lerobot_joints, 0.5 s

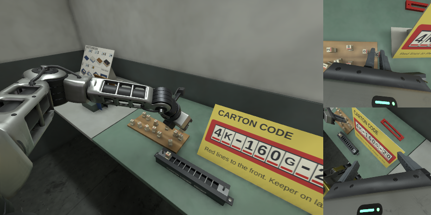R joints 70 73 -39 106 -75 86 -15, 447 -291 314, 40 48 -79, 77 -64 0, 110. L joints 89 50 -101 109 -121 54 51, 531 167 107, 54 -19 -82, -33 -94 0, 14. Torso joints 406. Base. Head 29 34. Camera 118 43 479, 73 40 -55, 48 -88 0
{"right_j1.pos": 70.4, "right_j2.pos": 72.6, "right_j3.pos": -38.5, "right_j4.pos": 106.4, "right_j5.pos": -75.2, "right_j6.pos": 86.2, "right_j7.pos": -15.0, "right_grip.pos": 100, "left_j1.pos": 89.5, "left_j2.pos": 50.1, "left_j3.pos": -101.4, "left_j4.pos": 108.8, "left_j5.pos": -121.4, "left_j6.pos": 54.2, "left_j7.pos": 51.2, "left_grip.pos": 13, "t1.pos": 406.3, "forward.pos": 0.0, "left.pos": 0.0, "turn_left.pos": 0.0, "pan.pos": 28.6, "tilt.pos": 33.7}

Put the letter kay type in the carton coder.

{"right_j1.pos": 70.4, "right_j2.pos": 72.5, "right_j3.pos": -38.6, "right_j4.pos": 106.4, "right_j5.pos": -75.3, "right_j6.pos": 86.2, "right_j7.pos": -15.0, "right_grip.pos": 100, "left_j1.pos": 88.6, "left_j2.pos": 61.3, "left_j3.pos": -100.4, "left_j4.pos": 110.9, "left_j5.pos": -82.5, "left_j6.pos": 46.4, "left_j7.pos": -21.6, "left_grip.pos": 9, "t1.pos": 406.0, "forward.pos": -0.1, "left.pos": 0.0, "turn_left.pos": 0.0, "pan.pos": 28.6, "tilt.pos": 33.7}
